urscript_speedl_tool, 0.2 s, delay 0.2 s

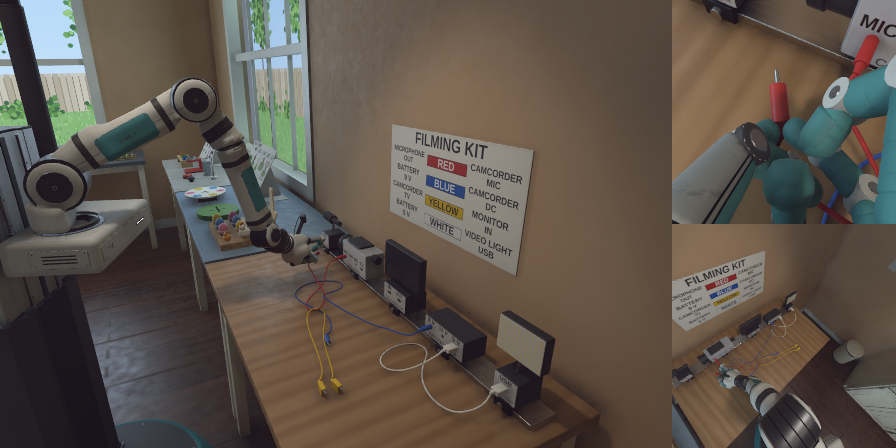R -88 582 1276, 48 58 66, 19 67 -72, 21, tips 0 24 109, 26 -8 108, 6 3 141, 16 -19 81, -9 -5 142. Base. Camera 649, -1 34 94, 100 2 0

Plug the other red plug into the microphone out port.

speedl(in_tool([-0.051, -0.087, 0.078, 0.08, -0.14, -0.12]), a=5)
rq_move(218)
set_thumb([0.000, 0.000, 0.000])
set_index([0.000, 0.000, 0.000])
set_middle([0.000, 0.000, 0.000])
set_ring([0.000, 0.000, 0.000])
set_little([0.000, 0.000, 0.000])
set_base([0.000, 0.000, 0.00])
